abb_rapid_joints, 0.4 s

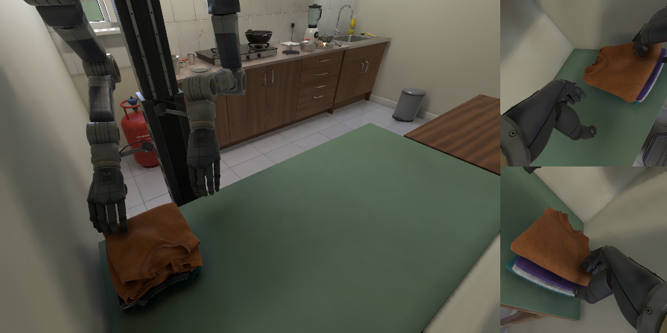R joints 15 -35 -3 103 -13 -16 3, 338 -259 889, 23 -18 -95, 96 -12 26, 40, tips 15 19 124, 21 74 125, 4 75 125, -13 76 121, -27 78 109. L joints 3 4 -47 98 -7 -65 17, 385 -48 957, 0 0 -100, -87 49 0, 64, tips 15 -7 124, 21 -86 125, 4 -86 125, -13 -86 122, -27 -89 109. Torso joints 769. Base. Camera 838 -180 1354, -67 42 -61, 54 84 -2
T_ROB_R: MoveAbsJ [14.9,-34.7,-2.8,102.6,-13.5,-15.7,2.8], vmax, fine, tool0;
T_ROB_R: g_MoveTo 40.4;
T_ROB_R: Set_thumb [14.7,19.2,124.3];
T_ROB_R: Set_index [20.9,74.5,125.2];
T_ROB_R: Set_middle [4.3,74.8,125.2];
T_ROB_R: Set_ring [-12.6,75.5,121.3];
T_ROB_R: Set_little [-27.1,77.6,109.4];
T_ROB_L: MoveAbsJ [3.1,3.6,-46.9,98.1,-7.4,-64.7,16.6], vmax, fine, tool0;
T_ROB_L: g_MoveTo 64.0;
T_ROB_L: Set_thumb [14.5,-7.2,124.1];
T_ROB_L: Set_index [21.3,-86.2,125.4];
T_ROB_L: Set_middle [4.0,-86.2,125.1];
T_ROB_L: Set_ring [-12.6,-86.4,122.0];
T_ROB_L: Set_little [-27.3,-88.5,109.3];
Set_torso [769.5];
Set_base [0.0,0.0,0.0];

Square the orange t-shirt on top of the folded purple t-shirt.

T_ROB_R: MoveAbsJ [15.2,-34.0,-2.7,100.4,-13.6,-14.2,2.9], vmax, fine, tool0;
T_ROB_R: g_MoveTo 40.0;
T_ROB_R: Set_thumb [14.8,19.5,124.3];
T_ROB_R: Set_index [20.9,74.2,125.3];
T_ROB_R: Set_middle [4.3,75.5,125.2];
T_ROB_R: Set_ring [-12.7,75.6,121.3];
T_ROB_R: Set_little [-27.1,77.4,109.4];
T_ROB_L: g_MoveTo 63.9;
T_ROB_L: Set_thumb [14.7,-7.7,123.8];
T_ROB_L: Set_index [21.3,-86.2,125.5];
T_ROB_L: Set_middle [4.0,-85.8,125.1];
T_ROB_L: Set_ring [-12.5,-86.6,122.0];
T_ROB_L: Set_little [-27.1,-88.1,109.3];
